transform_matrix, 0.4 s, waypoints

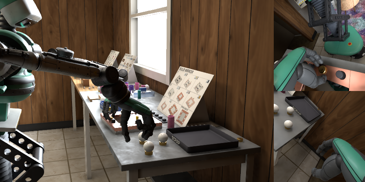R 439 -368 913, 0 0 -100, 99 17 0, 43, tips 15 18 124, 24 76 126, 6 76 125, -10 40 66, -21 39 60. L 480 222 815, 0 -1 -100, 71 70 0, 31, tips 15 -23 125, 24 -70 125, 6 -70 126, -10 -40 66, -21 -39 60. Base. Camera 189 -1207 1222, 28 94 -19, 96 -29 -1
right matrix: -0.171 0.985 -0.001 0.439 0.985 0.171 0.004 -0.368 0.004 0.000 -1.000 0.913; gripper: 0.043; thumb: 0.015 0.018 0.124; index: 0.024 0.076 0.126; middle: 0.006 0.076 0.125; ring: -0.010 0.040 0.066; little: -0.021 0.039 0.060
left matrix: -0.704 0.710 0.002 0.480 0.710 0.704 -0.006 0.222 -0.006 -0.003 -1.000 0.815; gripper: 0.031; thumb: 0.015 -0.023 0.125; index: 0.024 -0.070 0.125; middle: 0.006 -0.070 0.126; ring: -0.010 -0.040 0.066; little: -0.021 -0.039 0.060
base: 0.000 0.000 0.000

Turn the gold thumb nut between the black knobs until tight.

right thumb: 0.015 0.017 0.125; middle: 0.006 0.076 0.126; ring: -0.010 0.040 0.065
left matrix: -0.711 0.704 0.001 0.479 0.704 0.711 -0.006 0.225 -0.005 -0.003 -1.000 0.814; gripper: 0.020; thumb: 0.015 -0.030 0.125; index: 0.024 -0.065 0.125; middle: 0.006 -0.063 0.126
